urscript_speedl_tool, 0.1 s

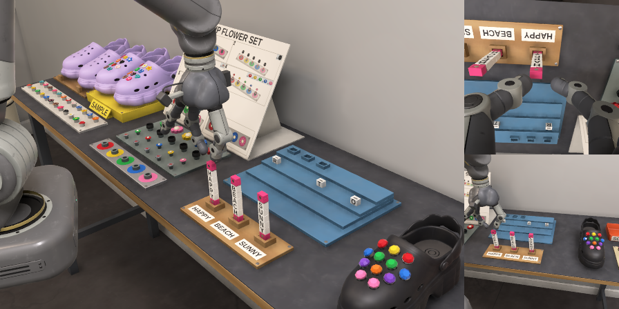R -87 527 1068, 0 100 0, -59 0 81, 23, tips 0 -24 176, 30 124 157, 0 22 178, -30 124 158. Base. Camera 666, -3 45 89, 100 7 0

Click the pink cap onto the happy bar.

speedl(in_tool([0.007, 0.050, -0.005, 0.00, 0.00, 0.00]), a=5)
rq_move(216)
set_thumb([0.000, 0.000, 0.000])
set_index([0.000, 0.000, 0.000])
set_middle([0.000, 0.000, 0.000])
set_ring([0.000, 0.000, 0.000])
set_base([0.000, 0.000, 0.00])
